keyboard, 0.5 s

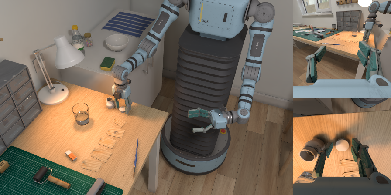R -123 1073 1073, 0 100 0, 89 0 -45, 56. L 218 978 884, -99 7 -9, -9 0 100, 91. Camera 1846, 0 68 73, 100 0 0

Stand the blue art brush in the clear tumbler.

R> d24 r78 s58 k2 e34 x4
